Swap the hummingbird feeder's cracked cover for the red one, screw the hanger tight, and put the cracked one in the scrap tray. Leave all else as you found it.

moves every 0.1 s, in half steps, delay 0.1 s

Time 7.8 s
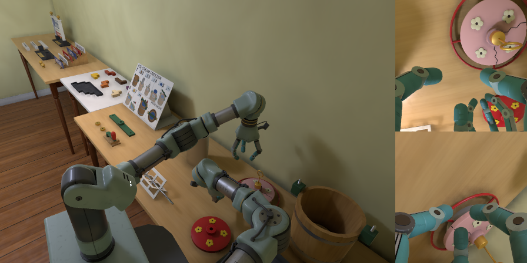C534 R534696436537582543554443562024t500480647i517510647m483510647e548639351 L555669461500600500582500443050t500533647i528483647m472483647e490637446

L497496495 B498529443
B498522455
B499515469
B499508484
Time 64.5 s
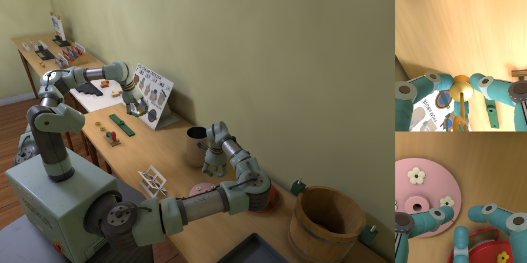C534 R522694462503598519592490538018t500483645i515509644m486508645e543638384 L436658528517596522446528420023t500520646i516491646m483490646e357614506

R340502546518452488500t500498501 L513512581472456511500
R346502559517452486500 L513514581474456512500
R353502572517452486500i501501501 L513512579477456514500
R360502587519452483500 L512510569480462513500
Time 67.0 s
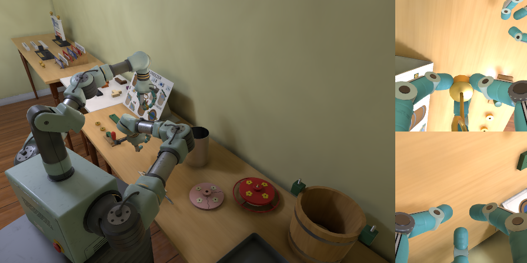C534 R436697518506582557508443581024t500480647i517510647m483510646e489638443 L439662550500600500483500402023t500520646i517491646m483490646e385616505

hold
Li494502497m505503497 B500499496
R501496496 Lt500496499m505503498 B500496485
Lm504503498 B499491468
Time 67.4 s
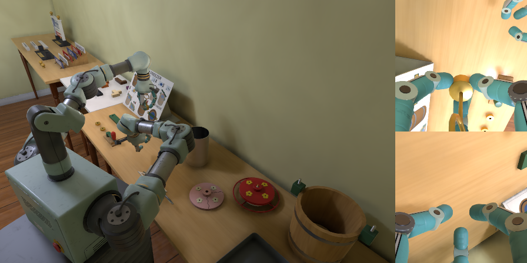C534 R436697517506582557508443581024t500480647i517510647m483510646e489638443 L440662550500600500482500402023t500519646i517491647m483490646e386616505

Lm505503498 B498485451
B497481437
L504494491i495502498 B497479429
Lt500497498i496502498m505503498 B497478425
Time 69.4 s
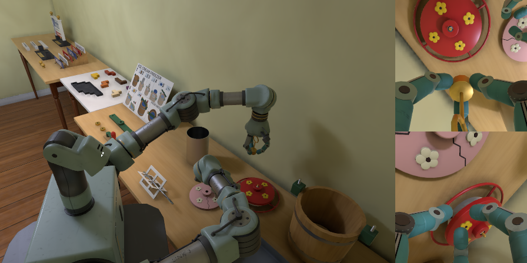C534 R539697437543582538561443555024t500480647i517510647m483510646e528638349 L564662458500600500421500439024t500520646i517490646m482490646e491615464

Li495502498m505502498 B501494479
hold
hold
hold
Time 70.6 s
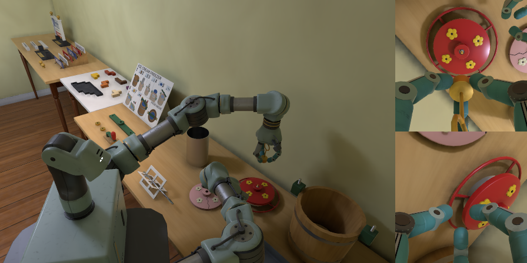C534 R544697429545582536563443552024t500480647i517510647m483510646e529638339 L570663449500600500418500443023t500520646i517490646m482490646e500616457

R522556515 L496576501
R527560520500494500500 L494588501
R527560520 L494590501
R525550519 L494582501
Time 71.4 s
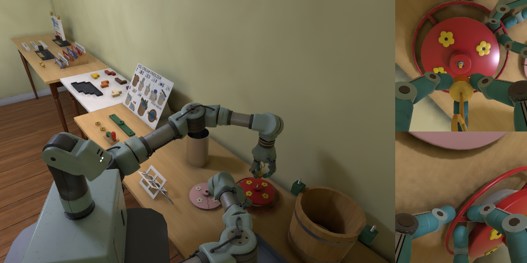C534 R551712435543582537562443554017t500484647i514508647m485508647e527649343 L569685450500600500418500443023t500520646i517490646m482490646e499627464

Rt500507497i492495495m508495496
Rt500501500i500501500m501500500
Rt500499501i502501501
Rm498501502 L498496499
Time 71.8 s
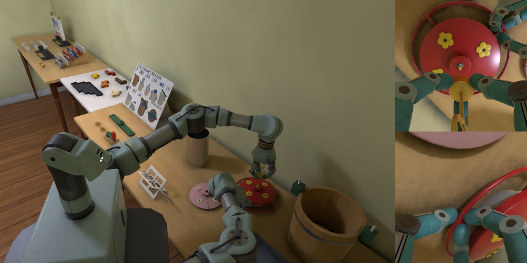C534 R551713435543582537562443554010t500486646i510507645m489507646e527650344 L569686450500600500417500443023t500520646i517490646m482490646e499628464

Ri502500501
L498498499
L499510496
L499526496500498500500
L501540496500492500500
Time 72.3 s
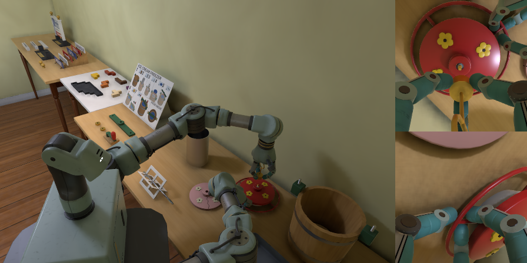C534 R551713435543582537562443554013t500486647i513507647m487508647e527650344 L569686450500600500418500443023t500520646i517490646m482490646e499628464

Rt500498500 L501548496500484500500m504502499
L499546496500478500500
L499538496500468500500
L497526497500438500500
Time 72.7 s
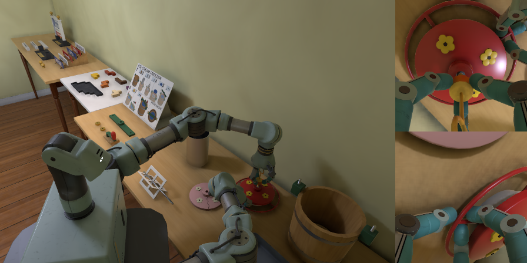C534 R551713435543582537562443554014t500486646i513507647m487508647e527650344 L570694450500600500422500438024t500520646i516490646m482490646e500631464

Rm500500499 L497516497500404500500
L497508497500374500500i497502499m503502499
L497502497500356500500t500498499
Rt500499501 L498498499500348500500e507472480
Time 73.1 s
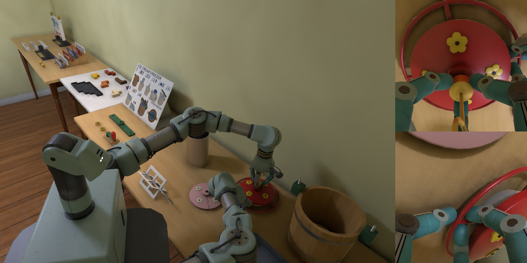C534 R551713435543582537562443554014t500486646i513507647m487508646e527650344 L570697450500600500458500409024t500519646i517490646m482490647e500631464

L497498497500352500500i497501499
L498496499500388500500
hold
Rt500498501 Li496502498
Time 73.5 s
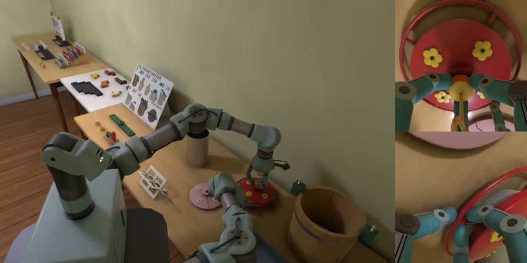C534 R551712435543582537562443554014t500486646i513507647m487508646e527650344 L570697450500600500529500404024t500520646i517490647m482489647e500626462

hold
hold
Lm504502498
Lm505502498
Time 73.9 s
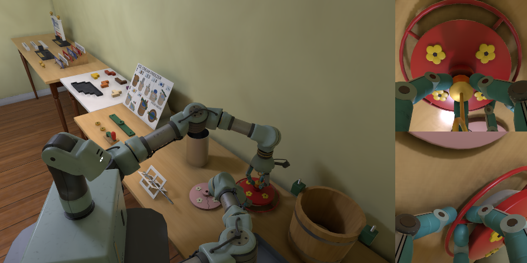C534 R551712435543582537562443554014t500486646i513507647m487508646e527650344 L570697450500600500534500406024t500520646i516490646m482490647e500626462

L497500497
L497502497502506500500t500497499i496503498
L497502497502544500500
L497500497502588500500
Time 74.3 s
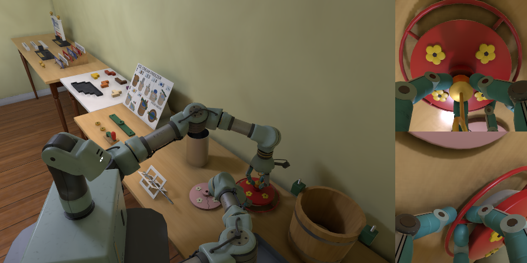C534 R551712435543582537562443554014t500486647i513507647m487508646e527650344 L570697450500600500532500405024t500519646i517490646m482489647e500626462

L498500499500626500500i495502498
L498498499500646500500
L498498499500652500500
L498498499500656500500e507534502
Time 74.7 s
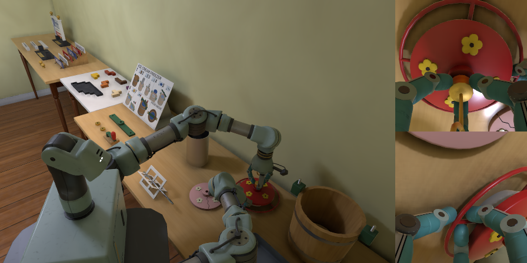C534 R551712435543582537562443554014t500486647i513507647m487508646e527650344 L570698450500600500474500403024t500519646i516490646m482490647e500630463

L496498499500656500500
Rt500498502 L498498499500658500500
L498498499500658500500
L498498499502658500500
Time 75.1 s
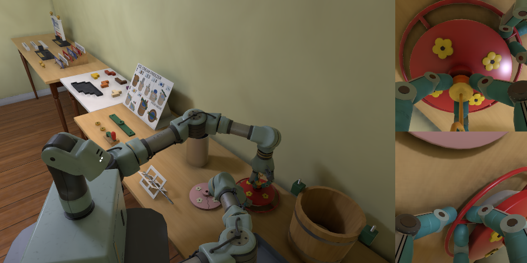C534 R551712435543582537562443554013t500486647i513507647m487508646e527650344 L570698450500600500413500450024t500519646i516490646m482490647e500634465

Rt500498501 L498498499502658500500
L498498499502658500500
L498496499500658500500
Rt500497500 L498496499500658500500
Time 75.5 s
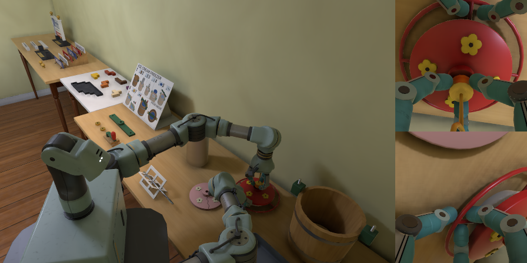C534 R551712435543582537562443554013t500486647i513507647m487508646e527650344 L569698450500600500404500527023t500519646i516490646m482490647e500639466

L498496499500658500500
L498496499500658500500
L498498499500658500500
L498496499502658500500
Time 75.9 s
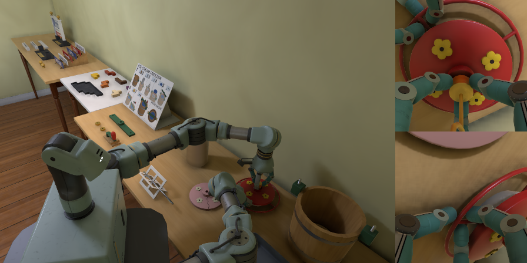C534 R551712435543582537562443554014t500485646i513507647m487508646e527650344 L569698450500600500453500588024t500519646i516490646m482490647e501644466

L497498497502658500500
L497496497502658500500t500498499i497503499m506502498
L497496497500658500500
L497496497500658500500
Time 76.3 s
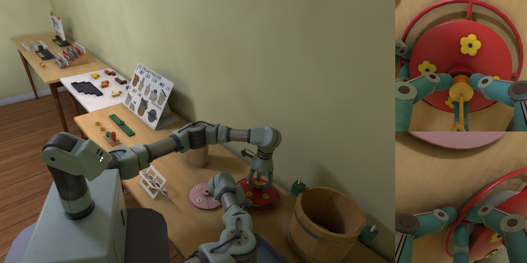C534 R551712435543582537562443554014t500485646i513507647m487508646e527650344 L570698450500600500530500595024t500520646i517490646m482490647e501649465

L498496499500658500500
L498496499500658500500
L498496499500658500500
L498496499500658500500
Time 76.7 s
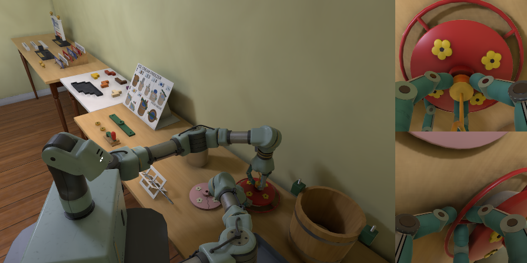C534 R551712435543582537562443554014t500485646i513507647m487508646e527650344 L570698450500600500589500545024t500520646i517491646m482490647e502653464

L497496497500658500500
L497498497500650498500t500498499i497501499m504501498
L498496499500614498500t500499500i499500500m501500500
Rt500498502 L496498499500566498500t500501500i501500500m499500500
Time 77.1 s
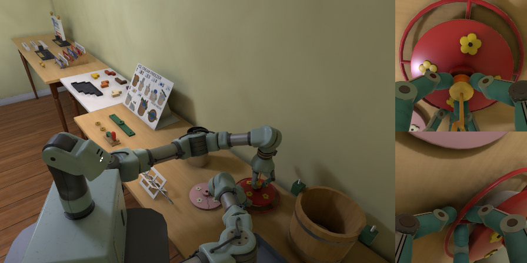C534 R551712435543582537562443554014t500485646i513507647m487508646e527650344 L570698450500600500595500469024t500520646i517491646m482490647e503657463

L496496499500490500500t500502500i502499500m498499500
L495496497500424500500t500504500i503498500m497498500
L497496497500376500500i503498500m497498500
Rt500497501 L498496499500352500500i503498500
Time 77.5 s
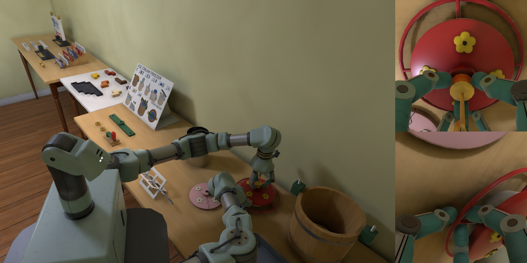C534 R551712435543582537562443554014t500486647i513507647m487508646e527650344 L569698450500600500595500470030t500523647i519489647m480489647e503658463

L498496499500342500500t500501500
L498496499500338500500t500501500
L498496499500338500500i501499500
L498496499500338500500
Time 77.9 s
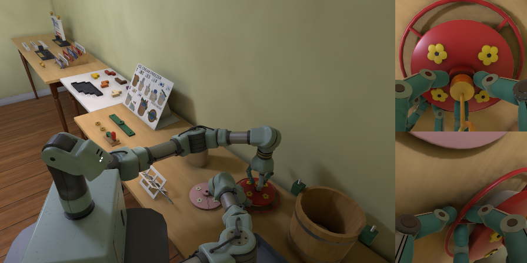C534 R551712435543582537562443554014t500486647i513507647m487508646e527650344 L569698450500600500589500546034t500525647i522488647m478488647e502654464

Rt500497500 L498496499500338500500
L498496499500336500500
L498498499500336500500
L497496497500336500500
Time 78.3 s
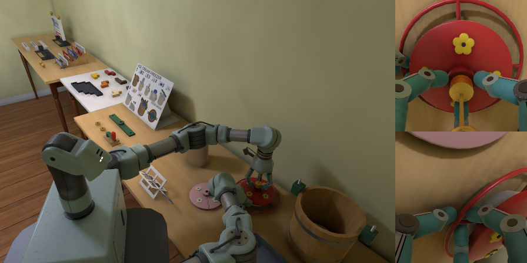C534 R551713435543582537562443554014t500485646i513507647m487508646e527650344 L570698450500600500527500596034t500525647i522487647m478488647e501649466

L497496497500338500500
L497496497500338500500
L498496499500338500500
Rt500498502 L498496499500336500500
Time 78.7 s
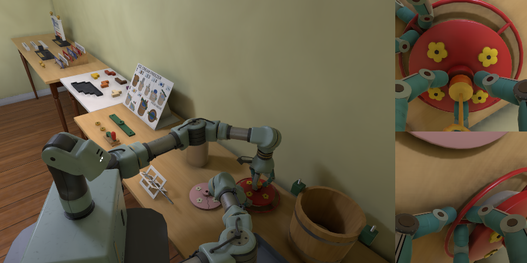C534 R551713435543582537562443554014t500485646i513507647m487508646e527650344 L569698450500600500448500585035t500525647i522487647m478488647e501644466

L498496499500336500500
L497496497500336500500e505466488
L499496496500338498500
L500498498500338498500
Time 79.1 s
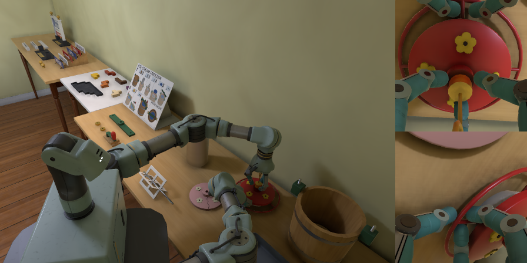C534 R551712435543582537562443554014t500486647i513507647m487508646e527650344 L569698450500600500400500509035t500525647i522487647m478488647e500638465

L498496499500338498500
L498496499500338500500
L498496499500338500500
L498496499500338500500
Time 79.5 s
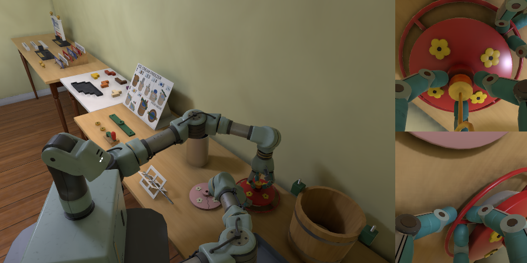C534 R551712435543582537562443554014t500486647i513507647m487508646e527650344 L570698450500600500419500442035t500525647i522487647m478488647e500635465

L498496499500336500500
L498498499500336500500t500496500i496502500m504502500e506470480
L498496499500336500500t500495500
L497498497500344500500t500495500i495503500m504502500
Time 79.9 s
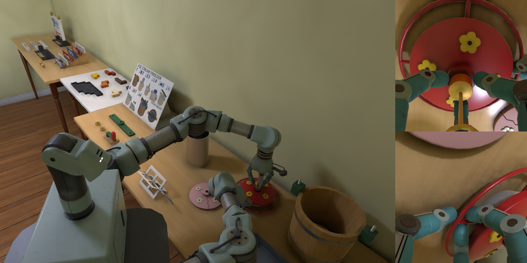C534 R551712435543582537562443554014t500486647i513507647m487508646e527650344 L570698450500600500488500401031t500523647i521488647m480488647e500630463

L498496499500382500500t500496499i495503498m506503498
Rt500497500 Lt500492497i489506495m511507495
Lt500499500i498500500m501501500
hold
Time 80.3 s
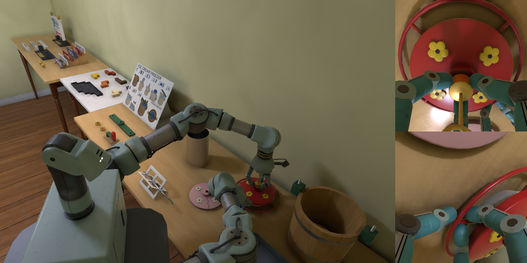C534 R551712435543582537562443554014t500485646i513507647m487508646e527650344 L570698450500600500545500411023t500519646i517491646m483490646e501626461

hold
Rt500498501i498499500
Rt500503499i494497497m505497498 L497496497500506500500
Rt500506498i491495495m509495496 L497496497500544500500m501501499
Rt500505498i494496496m507496497 L497498497500590498500
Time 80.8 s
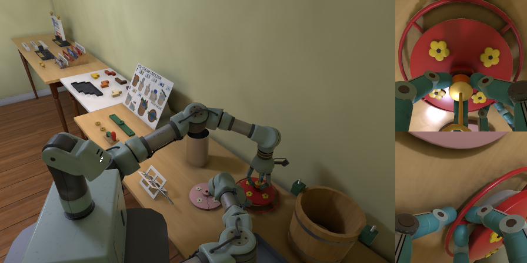C534 R551713435543582537562443554012t500485646i511507646m487507646e527650344 L570698450500600500548500412025t500520647i518490647m482490647e501625461

Rt500502499i499498499m503498498 L497498497500630498500i498501499
Ri502499501m501499499 L498498499500650500500e503532505
L498496499502658500500m503501499
L498496499502660500500i498502499m503500499
